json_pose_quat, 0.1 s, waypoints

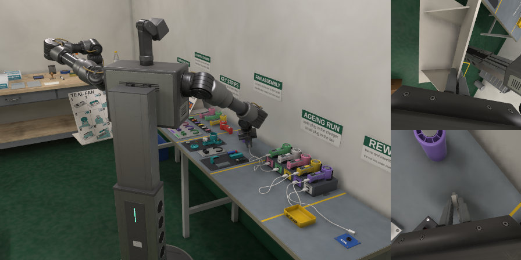R 614 -414 838, 34 -12 -94, 19 -96 19, 14. L 334 416 1197, -31 -39 -86, -54 -67 50, 3. Base. Camera -1431 -696 1782, 88 28 -38, 30 -96 -1
{"right": {"position": [0.614, -0.414, 0.838], "rotation": [0.078, 0.977, 0.110, 0.163], "gripper": 0.014}, "left": {"position": [0.334, 0.416, 1.197], "rotation": [0.245, 0.911, -0.321, -0.086], "gripper": 0.003}, "base": [0.000, 0.000, 0.000]}

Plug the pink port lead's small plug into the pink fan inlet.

{"right": {"position": [0.572, -0.411, 0.938], "rotation": [0.052, 0.964, -0.025, 0.259], "gripper": 0.000}, "left": {"position": [0.332, 0.416, 1.198], "rotation": [0.245, 0.911, -0.322, -0.086], "gripper": 0.000}, "base": [0.000, 0.000, -0.001]}
